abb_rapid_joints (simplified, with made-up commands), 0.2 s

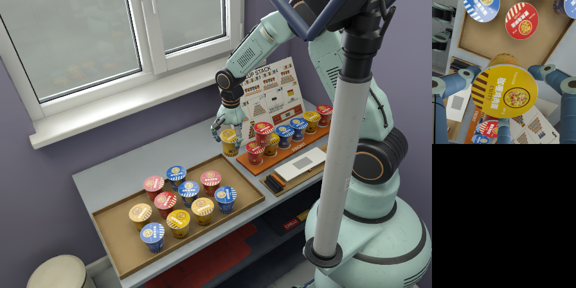R joints -16 26 111 -2 38 24, 446 127 239, 1 0 -100, 99 -12 1, 69, tips 0 -42 147, 38 22 147, -36 21 146. Torso joints 322. Base. Camera -333 659 1014, 65 -39 -65, -55 -84 -4
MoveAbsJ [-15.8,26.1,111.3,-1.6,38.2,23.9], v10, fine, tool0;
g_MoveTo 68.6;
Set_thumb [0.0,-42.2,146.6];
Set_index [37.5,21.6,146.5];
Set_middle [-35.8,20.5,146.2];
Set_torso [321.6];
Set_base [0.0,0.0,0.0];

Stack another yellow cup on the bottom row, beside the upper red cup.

MoveAbsJ [-8.5,25.2,110.6,-1.6,40.0,18.1], v400, fine, tool0;
g_MoveTo 53.9;
Set_thumb [0.0,-32.3,144.7];
Set_index [25.5,12.6,143.5];
Set_middle [-24.8,14.2,143.5];
